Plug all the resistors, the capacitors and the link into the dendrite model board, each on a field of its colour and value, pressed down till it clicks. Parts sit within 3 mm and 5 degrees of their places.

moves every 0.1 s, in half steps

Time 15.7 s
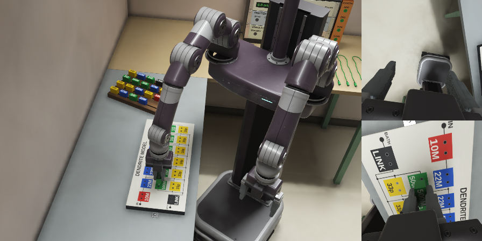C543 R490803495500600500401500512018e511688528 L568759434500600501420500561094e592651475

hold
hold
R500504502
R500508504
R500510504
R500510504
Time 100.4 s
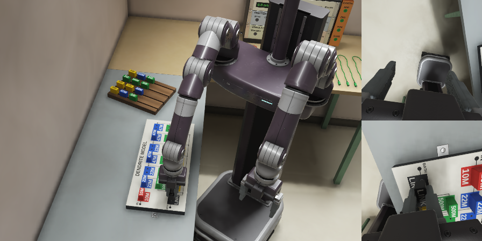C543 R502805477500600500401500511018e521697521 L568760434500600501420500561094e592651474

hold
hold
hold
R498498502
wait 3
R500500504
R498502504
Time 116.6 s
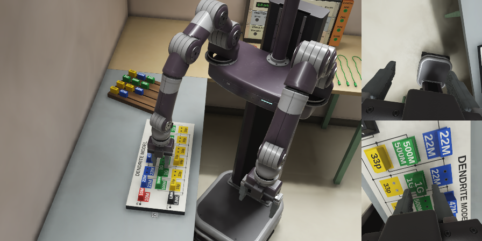C543 R490803514500600500402500519038e510685537 L568760434501600501420500561094e592651474

R484462572500536500500
R480478584500540500500
R478492590502540500500
R478498592502540500500
R480500592502540500500
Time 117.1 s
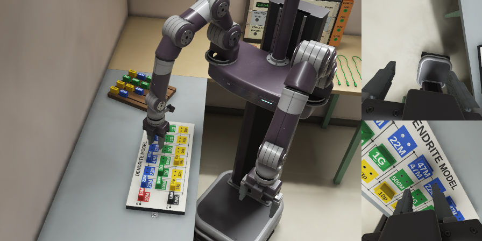C543 R485799537500600500415501553038e504677550 L568760434500600501420500561094e592651474

R480500592500540500500
R480500592500540500500
R478500592502540502500
R480500592502540502500
R480500592502538500500
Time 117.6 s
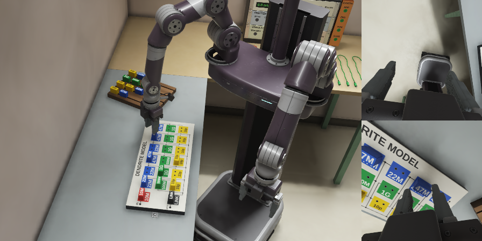C543 R480799561500600499440501580038e498675566 L568760434500600501420500561094e592651474

R478498592502538500500
R478498592502540500500
R478500592502540500500
R478500592502540502500
R480500592502540502500
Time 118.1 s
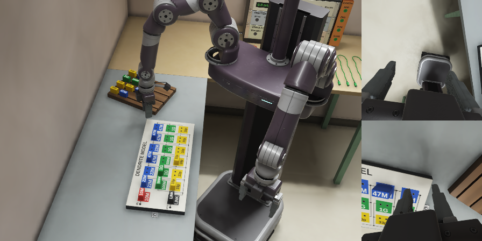C543 R474799585500600499473501596038e493675584 L568760434501600501420500561094e592651474

R480500590502540500500
R478498592502540500500
R478498592502540500500
R480500592502540500500
R480500590502538500500
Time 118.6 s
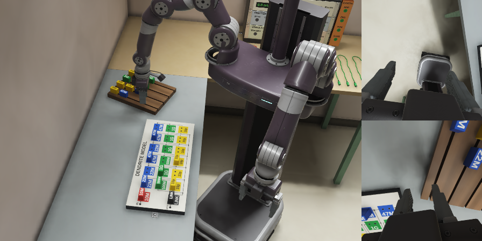C543 R468800610501600499509501600038e492677601 L568760434501600501420500561094e592651474

R478498590502538502500
R480500592502540502500
R482504588502538500500
R482510584500536500500
R486516566500528500500e503536534 Le500500500
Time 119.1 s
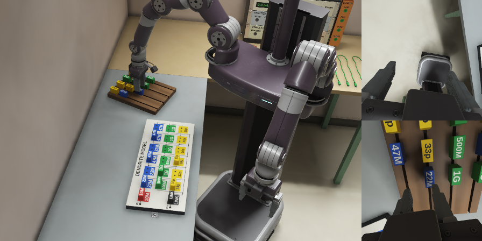C543 R463801633500600499542501591038e492682616 L568760434501600501420500561094e592651474

R494522541502518500500
R498518518
R501508506502502502500
hold
hold
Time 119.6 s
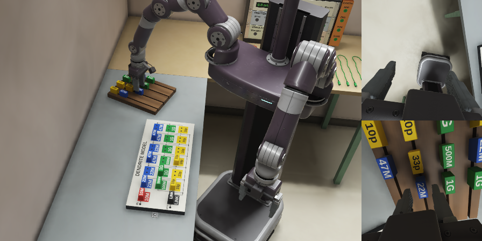C543 R462804636500600500547500588038e492687618 L568760434501600501420500561094e592651474

R502500502
R504514500
R506528499
R506528499
R504520500
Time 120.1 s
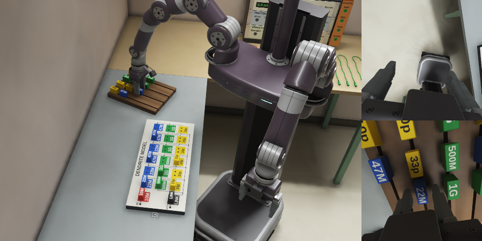C543 R462810636500600500547500588038e492692619 L568760434501600501420500561094e592651474

R502508500
hold
R502498500
hold
R502498500500500500462
hold
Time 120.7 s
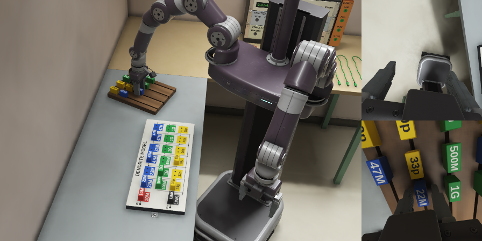C543 R462811636500600500547500588020e491693619 L568760434501600501420500561094e592651474

hold
hold
R502494502
R502478502
R502458498500498500500
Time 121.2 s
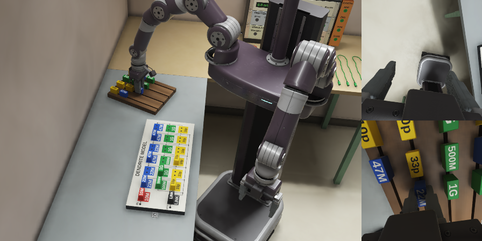C543 R462808636500600500547500588018e492691619 L568760435501600501420500561094e592651474

R505438488500486500500
R508430473498472500500
R509444447498464500500
R511466425500462498500
R512484415500462498500
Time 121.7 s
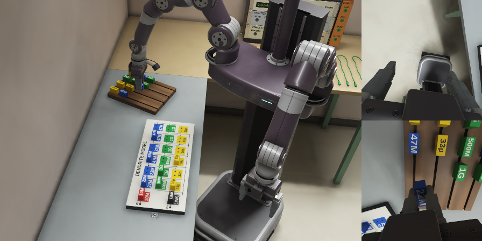C543 R464795625500600501524499597018e494677611 L568760434501600501420500560094e592651474

R514494412498462500500
R514498412498462500500
R514498412498462500500
R514498410498462500500
R514500410498462500500
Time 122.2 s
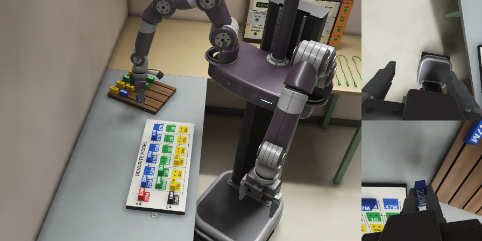C543 R466795602500600501490499599018e493673596 L568760434501600501420500561094e592651474

R516500410498462500500
R516500412498462500500
R514498410498462500500
R512498413498462500500
R514498410498462498500
